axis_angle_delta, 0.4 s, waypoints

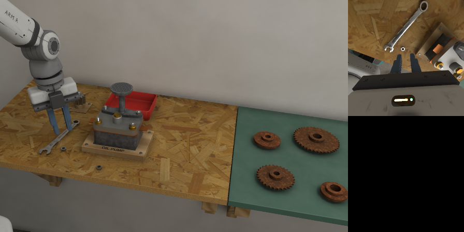R 399 -90 71, 2 -15 -99, 73 -67 12, 22. Camera -359 -632 685, 81 26 -53, 34 -94 6

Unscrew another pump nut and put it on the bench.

position: 1.0 -2.9 2.8; rotation: 0.06 -0.12 -0.99 48.2
